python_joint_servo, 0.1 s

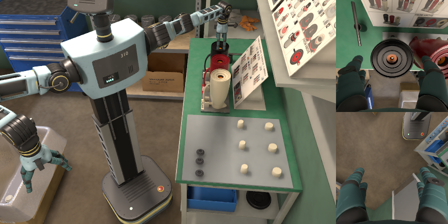R joints 8 106 3 110 -71 95 111, 380 -417 492, 0 0 -100, 0 100 0, 112, tips 19 -66 131, 19 66 131, -19 66 131, -19 -66 131. L joints -56 53 89 38 -123 90 -129, -63 776 281, 0 0 -100, 76 -65 0, 112, tips 19 69 130, 19 -68 130, -19 -69 130, -19 69 130. Torso joints 910. Base. Camera 1029 -362 1284, -58 38 -72, 58 81 -4
right.servo_j([0.140, 1.845, 0.056, 1.928, -1.244, 1.658, 1.931])
right.gripper.move(0.112)
right.move_thumb(0.019, -0.066, 0.131)
right.move_index(0.019, 0.066, 0.131)
right.move_middle(-0.019, 0.066, 0.131)
right.move_ring(-0.019, -0.066, 0.131)
left.servo_j([-0.973, 0.927, 1.549, 0.661, -2.149, 1.571, -2.257])
left.gripper.move(0.112)
left.move_thumb(0.019, 0.069, 0.130)
left.move_index(0.019, -0.068, 0.130)
left.move_middle(-0.019, -0.069, 0.130)
left.move_ring(-0.019, 0.069, 0.130)
torso.move(0.910)
base.move(0.000, 0.000, 0.000)

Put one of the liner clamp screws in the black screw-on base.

right.servo_j([0.141, 1.844, 0.055, 1.928, -1.245, 1.658, 1.931])
left.servo_j([-0.974, 0.911, 1.549, 0.698, -2.149, 1.583, -2.235])
left.gripper.move(0.111)
left.move_thumb(0.019, 0.059, 0.131)
left.move_index(0.019, -0.061, 0.131)
left.move_middle(-0.019, -0.060, 0.131)
left.move_ring(-0.019, 0.059, 0.131)
